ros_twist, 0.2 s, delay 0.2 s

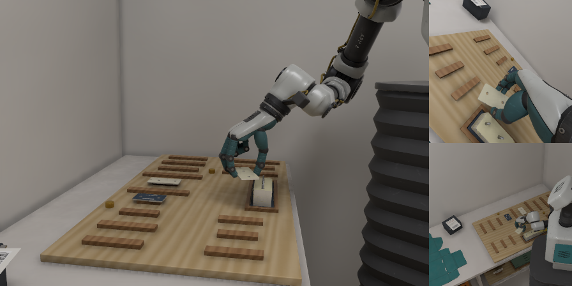R 262 -360 107, 2 -1 -100, 82 -57 2, 36, tips 15 20 124, 24 71 125, 6 72 125, -10 43 56, -22 42 51. Base. Camera 907 210 341, -68 -71 -20, -72 69 2

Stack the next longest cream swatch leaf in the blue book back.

twist: {linear: {x: -0.053, y: -0.034, z: -0.006}, angular: {x: 0.02, y: 0.01, z: -0.41}}
gripper: {position: 0.022}
thumb: {thumb_x: 0.000, thumb_y: 0.000, thumb_z: 0.000}
index: {index_x: 0.000, index_y: 0.000, index_z: 0.000}
middle: {middle_x: 0.000, middle_y: 0.000, middle_z: 0.000}
ring: {ring_x: 0.000, ring_y: 0.000, ring_z: 0.000}
little: {little_x: 0.000, little_y: 0.000, little_z: 0.000}
cmd_vel: {linear: {x: 0.000, y: 0.000}, angular: {z: 0.00}}
